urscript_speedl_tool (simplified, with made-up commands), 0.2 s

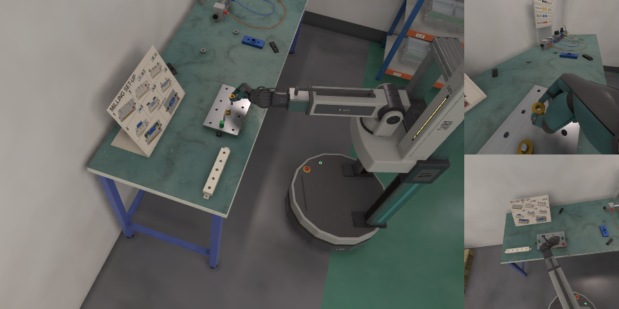R 98 1332 1229, -66 74 11, 15 0 99, 5, tips 16 28 122, 16 64 122, 7 32 70, -8 29 64, -17 31 56. Base. Camera 1415, 6 83 55, 100 -7 0

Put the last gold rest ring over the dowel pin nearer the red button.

speedl(in_tool([-0.031, -0.008, 0.024, 0.00, 0.00, 0.00]), a=5)
rq_move(255)
set_thumb([-0.004, -0.014, 0.005])
set_index([-0.005, 0.019, 0.004])
set_middle([0.000, 0.000, 0.000])
set_ring([0.000, 0.000, 0.000])
set_little([0.000, 0.000, 0.000])
set_base([0.000, 0.000, 0.00])
